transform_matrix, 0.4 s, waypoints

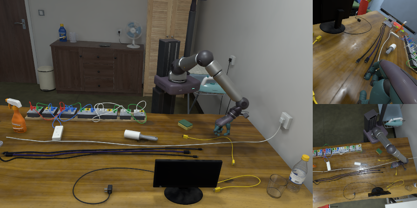R 590 -12 870, 12 -5 -99, -33 -94 1, 16, tips 17 24 106, 17 66 107, 6 43 74, -10 41 65, -21 39 59. Base. Camera 1424 -1006 1647, -77 47 -43, 49 87 7
matrix: 0.937 -0.327 0.124 0.590 -0.323 -0.945 -0.054 -0.012 0.135 0.010 -0.991 0.870; gripper: 0.016; thumb: 0.017 0.024 0.106; index: 0.017 0.066 0.107; middle: 0.006 0.043 0.074; ring: -0.010 0.041 0.065; little: -0.021 0.039 0.059
base: 0.000 0.000 0.000

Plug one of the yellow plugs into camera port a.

matrix: 0.685 -0.612 0.394 0.673 -0.529 -0.791 -0.309 0.025 0.501 0.003 -0.866 0.818; gripper: 0.012; thumb: 0.017 0.026 0.106; index: 0.017 0.064 0.108; middle: 0.006 0.043 0.075; ring: -0.010 0.040 0.066; little: -0.021 0.039 0.060
